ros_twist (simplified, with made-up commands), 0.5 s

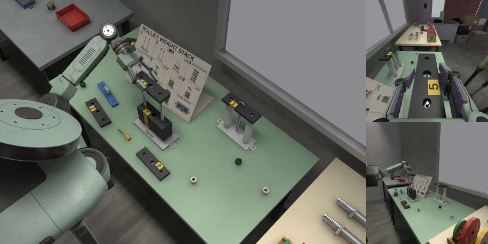R 630 186 330, -1 -91 -42, -100 0 2, 54. Base. Camera 84 -603 1418, 39 42 -82, 73 -69 -1

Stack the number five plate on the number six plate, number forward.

twist: {linear: {x: 0.000, y: 0.000, z: -0.136}, angular: {x: 0.00, y: 0.00, z: 0.00}}
gripper: {position: 0.045}
cmd_vel: {linear: {x: 0.000, y: 0.000}, angular: {z: 0.000}}
